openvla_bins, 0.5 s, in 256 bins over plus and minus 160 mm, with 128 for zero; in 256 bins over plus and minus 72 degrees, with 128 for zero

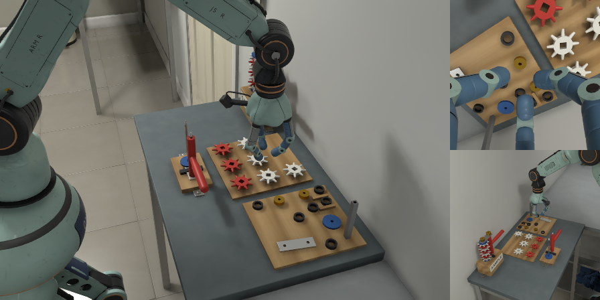R 91 -1 1009, 1 78 62, 67 -47 57, 24, tips 0 -25 145, 15 9 145, -15 9 145. Base. Camera 771, 0 -79 -61

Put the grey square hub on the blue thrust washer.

180 155 103 127 128 128 46 128 129 129 130 129 130 125 130 130 128 128 128
